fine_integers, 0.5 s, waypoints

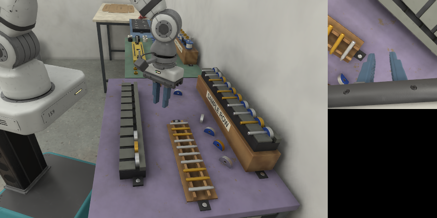R 534 24 67, -1 0 -100, -93 37 1, 25. Camera 653 -493 404, -17 81 -57, 97 25 7
53438,2396,6685,17560,-25980,-50,2458

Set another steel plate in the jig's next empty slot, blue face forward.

56323,15356,6736,5638,-30813,12,2368
